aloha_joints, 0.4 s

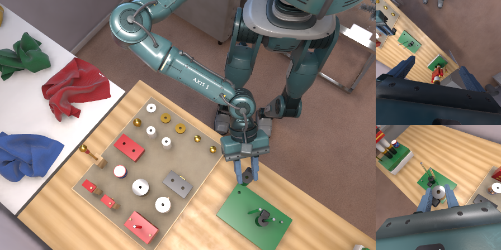R joints 85 45 -109 113 30 -51 -102, 531 -129 978, 68 22 -70, 31 -95 0, 31. L joints 138 24 -125 65 -47 99 -150, 513 205 1315, 0 0 -100, 0 100 0, 110. Torso joints 478. Base. Camera 685 -266 1767, -34 -4 -94, -10 99 0
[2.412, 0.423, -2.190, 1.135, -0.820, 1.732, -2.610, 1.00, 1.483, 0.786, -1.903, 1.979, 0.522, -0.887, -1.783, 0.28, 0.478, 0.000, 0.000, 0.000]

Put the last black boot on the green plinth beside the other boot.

[2.412, 0.423, -2.190, 1.135, -0.819, 1.732, -2.610, 1.00, 1.551, 0.684, -1.866, 1.892, 0.657, -0.908, -1.837, 0.19, 0.478, 0.000, 0.000, 0.000]
